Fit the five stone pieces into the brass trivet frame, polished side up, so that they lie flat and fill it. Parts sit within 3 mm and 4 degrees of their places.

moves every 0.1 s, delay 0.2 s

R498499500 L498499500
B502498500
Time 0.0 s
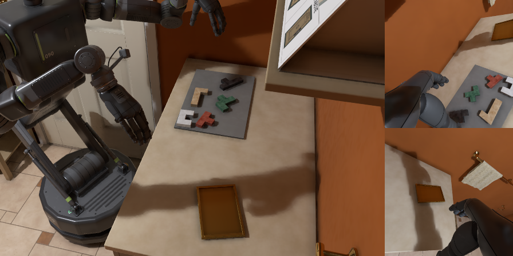C544 R456683434500600500579500438096t515488623i521606624m504606625r487607622l472604602e366665432 L511668551500600500421500562096t515512623i521394624m504394625r487393622l472396602e477683608

B508492499
B515484498
B522475496
B530468495
B536462495
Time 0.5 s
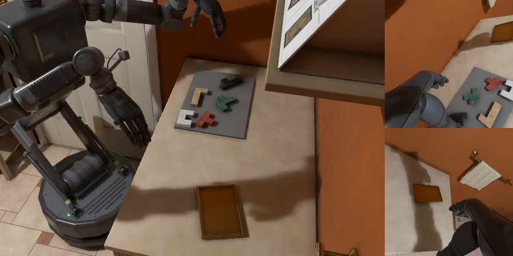C544 R456682426500600500578500438096t515488623i521606624m504606625r487607622l472604602e365665424 L511668543500600500422500562096t515512623i521394624m504394625r487393622l472396602e478683599

B540457494
B543453493
B545451493
B546450493
B545451493
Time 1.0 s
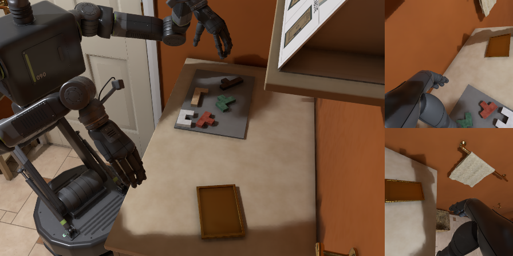C544 R456683391500600500577500436096t515488623i521606624m504606625r487607622l472604602e365665392 L514668507500600500423500564096t515512623i521394624m504394625r487393622l472396602e481683565

B543453493
R499498502 B540456494
B536461495
L499498502 B531467496
B525474496
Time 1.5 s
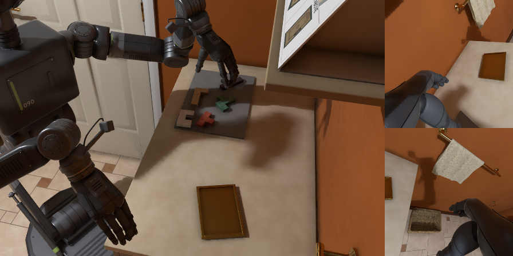C544 R454683358500600501576501434096t515488623i521606624m504606625r487607622l472604602e364665364 L515668472500600500424500566096t515512623i521394624m504394625r487393622l472396602e484683535

B517482497
B510490498
hold
hold
hold
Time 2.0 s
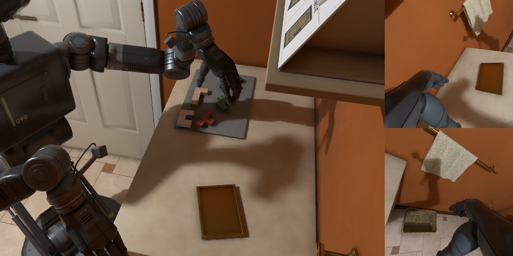C544 R453683343500600501575501434096t515488623i521606624m504606625r487607622l472604602e363665347 L515668456500600500425500566096t515512623i521394624m504394625r487393622l472396602e485682517

hold
hold
hold
hold
hold
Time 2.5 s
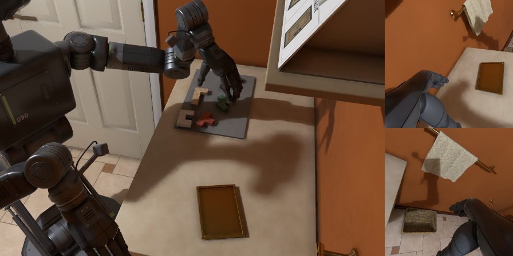C544 R454683344500600500575501434096t515488623i521606624m504606625r487607622l472604602e363665348 L516668457500600500425500566096t515512623i521394624m504394625r487393622l472396602e485683516

hold
hold
hold
L499498500
L500497502501499498500
L502495506502498496500e500492511
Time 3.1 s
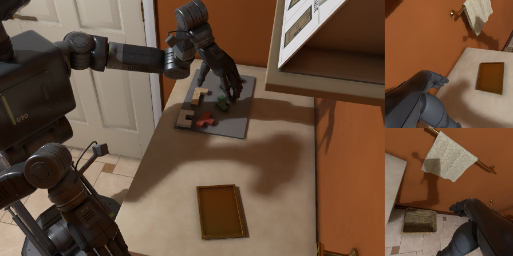C544 R454683344500600500575500434096t515488623i521606624m504606625r487607622l472604602e363665347 L516668457500600500425500566096t515512623i521394624m504394625r487393622l472396602e485683516

L504493510503498494500e500486518
L506491514503497493500e498484526
L508492517504496492500e497480528
L510493522504495492500e493479536
L511495528505494492500e490478539
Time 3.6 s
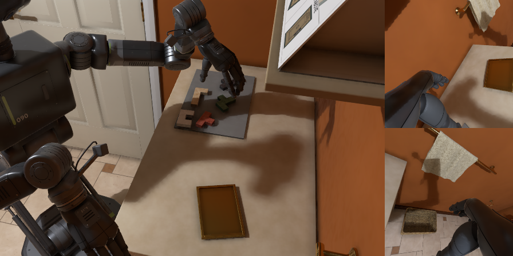C544 R454683344500600500575500434096t515488623i521606624m504606625r487607622l472604602e363665347 L519665462508600505423504563096t515512623i521394624m504394625r487393622l472396602e485678523

L512497535505493492500e485478544
L512503540505492493500e480480547
L511507546504491495500e475481548
L509512552503490497500e470484550
L506517555501490499500e466489548
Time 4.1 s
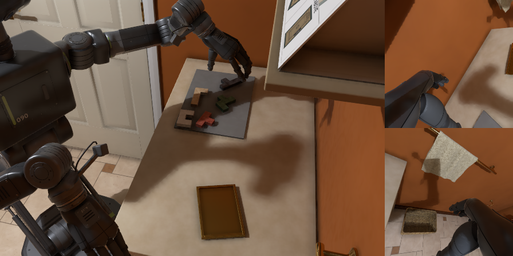C544 R454683344500600500575500434096t515488623i521606624m504606625r487607622l472604602e363665347 L526665479520597515416509554096t515512623i521394624m504394625r487393622l472396602e479667543

L502523558499490501500e461494545
Re501501501 L498528557498490503500e458498542
L494532557496489504500e456501539
L489534552494489505500e456507534
L485536547493490506500e458511528
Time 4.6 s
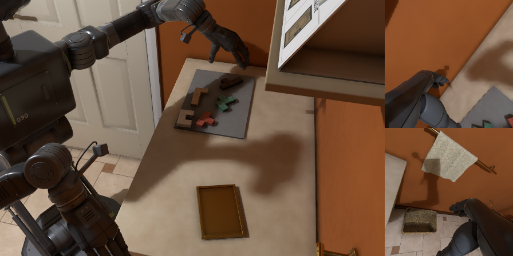C544 R454683344500600500575500434096t515488623i521606624m504606625r487607622l472604602e363665347 L528677508516597518408508538096t515512623i521394624m504394625r487393622l472396602e461662568

L484535540492491506500e459513524
L484532532492492505500e464511518
L484529526492493505500e470512513
L485524519493494504500e476512509
L488518512495496503500e481510507
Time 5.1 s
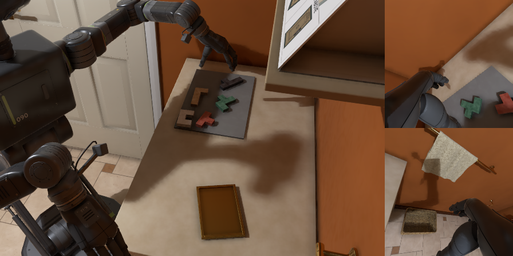C544 R454683344500600500575500434096t515488623i521606624m504606625r487607622l472604602e363665347 L521695529504600507402503522096t515512623i521394624m504394625r487393622l472396602e440666581

L492512507497497502500
hold
hold
L499499499500500500500
hold
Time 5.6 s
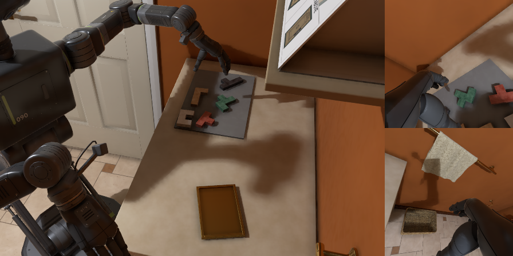C544 R453682344500600500575500434096t515488623i521606624m504606625r487607622l472604602e363665347 L517703534500600500401500516096t515512623i521394624m504394625r487393622l472396602e431670584

hold
hold
hold
L499498499
L499497499
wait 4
Li501500500r500511501l500502501
Li502500500m501500500r500542494l502524507
Li502500500m502500500r502563467l506554496
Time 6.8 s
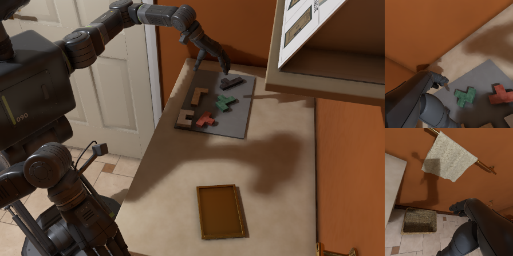C544 R454682344500600500575500434096t515488623i521606624m504606625r487607622l472604602e363665348 L517702534500600500401500516096t515512623i521394624m504394625r487393622l472396602e431670584

Lr503551448l507561468
Lr502523457l505538455
Ll501511465
Ll500500486
Li501502501r500499495l500499494
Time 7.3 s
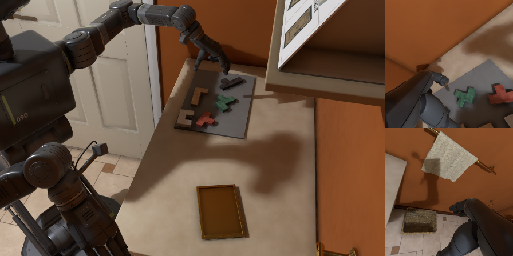C544 R454682344500600500575500434096t515488623i521606624m504606625r487607622l472604602e363665348 L517702534500600500401500516096t515512623i523394624m506394625r490460575l479462577e431670584

L501501499500502500500t500494501i501509501m500506500
L503504500500506500500t500489501i500514501m500512500
L508510502500513499500t500489501i500512500m500512500
L512516503499519499500t500488500i500504500m500512500
L516521505499525499500t500494500i500504500m500505500
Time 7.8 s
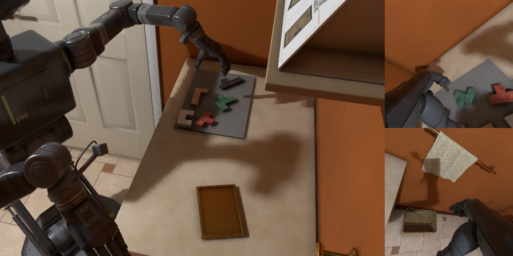C544 R453682344500600500575500434096t515488623i521606624m504606625r487607622l472604602e363665348 L517703534500600500402500520089t515506624i524404626m506400625r490460566l478461560e432670584

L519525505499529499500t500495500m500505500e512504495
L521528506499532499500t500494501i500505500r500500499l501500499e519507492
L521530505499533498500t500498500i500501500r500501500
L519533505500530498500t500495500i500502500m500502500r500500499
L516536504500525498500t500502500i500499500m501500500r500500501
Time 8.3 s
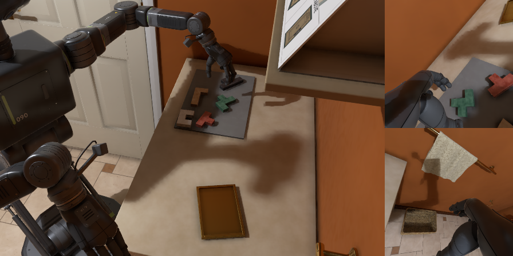C544 R454682344500600500575500434096t515488623i521606624m504606625r487607622l472604602e363665348 L526715536500600498420501560068t515494625i524412626m506412625r490460566l478461560e437672582

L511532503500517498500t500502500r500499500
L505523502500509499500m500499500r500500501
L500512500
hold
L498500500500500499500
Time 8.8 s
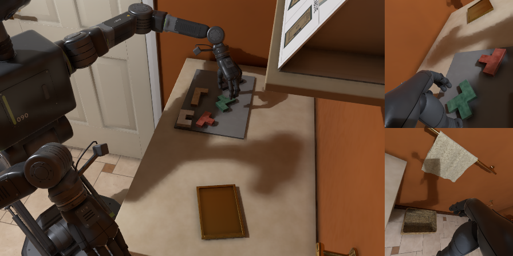C544 R454683344500600500575500434096t515488623i521606624m504606625r487607622l472604602e363665347 L534732538501600497448503585067t515494625i524412626m507412625r490460566l479461559e448672576

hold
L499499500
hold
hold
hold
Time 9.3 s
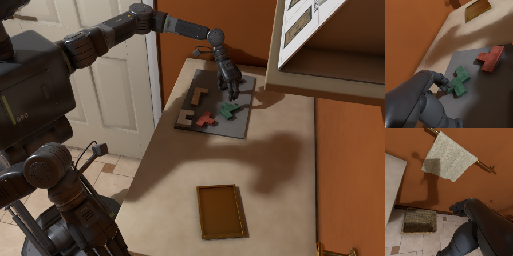C544 R454683344500600500575500434096t515488623i521606624m504606625r487607622l472604602e363665347 L534733538502600497448503586067t515494625i524412626m506412625r490460567l479461559e449672576

L501497492
L503495483
L506495473
L508496468500499500500
L507499471
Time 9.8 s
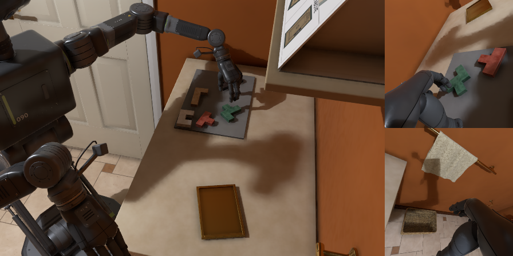C544 R454682344500600500575500434096t515488623i521606624m504606625r487607622l472604602e363665347 L534733535501600497448503586067t515494625i524412626m506412625r490460567l479461559e450671576

L504503481
L501503491
hold
hold
hold
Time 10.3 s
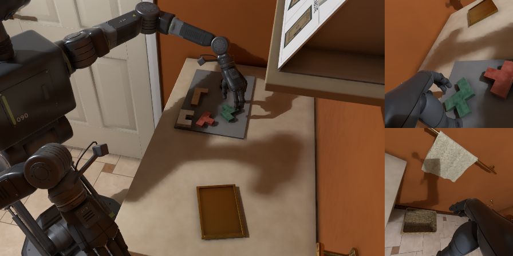C544 R454683344500600500575500434096t515488623i521606624m504606625r487607622l472604602e363665347 L537733524501600497448503585067t515494625i524412626m506412625r490460567l479461559e455669572

hold
L499503500
L499507500
L499511499
L499512499
L499511500
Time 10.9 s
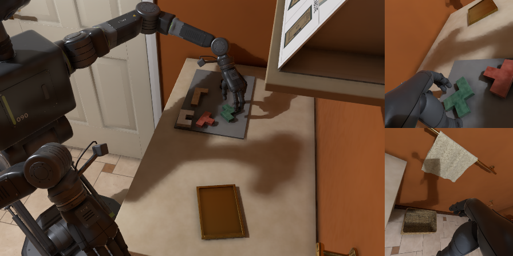C544 R454683344500600500575500434096t515488623i521606624m504606625r487607622l472604602e363665347 L537735524501600497447503585067t515494625i524412626m506412625r490460567l479461559e456668572

L498509500
L498504500500499500500
hold
hold
hold
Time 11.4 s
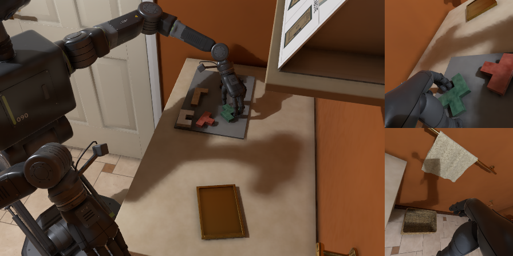C544 R454683344500600500575500434096t515488623i521606624m504606625r487607622l472604602e363665347 L537740524501600497447503585067t515494625i524412626m506412625r490460567l479461559e457668571

hold
Lt500496500i500504500m500505500
hold
Lt500496500i500504500m500505500
Lt500496500i500504500m500505500
Lt500496500i500504500m500505500
Lt500496500i500505500m500505500
Lt500496500i500505500m501500500
